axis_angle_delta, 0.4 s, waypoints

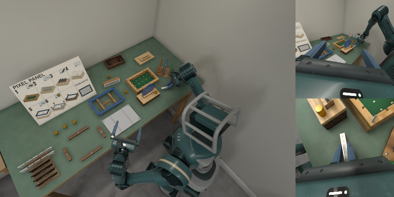R 402 -322 20, 36 51 -78, 81 -59 -1, 15. L 356 198 282, 42 -90 -7, -90 -41 -13, 110. Base. Camera 115 482 1157, 26 -47 -85, -81 -58 8

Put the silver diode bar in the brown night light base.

right position: -4.0 -10.8 11.3; rotation: -0.03 0.03 -1.00 11.2; gripper: 0.0
left position: 0.0 0.0 0.2
